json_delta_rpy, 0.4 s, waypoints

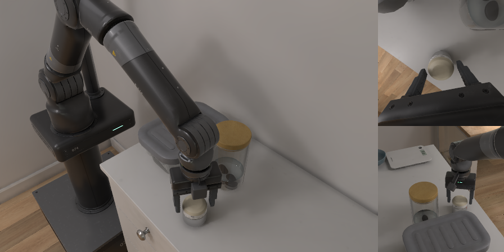R 682 40 57, 0 0 -100, 50 87 0, 76. Camera 993 -262 664, -57 52 -64, 67 74 0

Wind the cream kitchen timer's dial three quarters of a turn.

{"arm": {"position": {"x": -0.6, "y": -0.5, "z": -0.5}, "rotation": {"roll": 0.0, "pitch": 0.0, "yaw": 36.1}}}
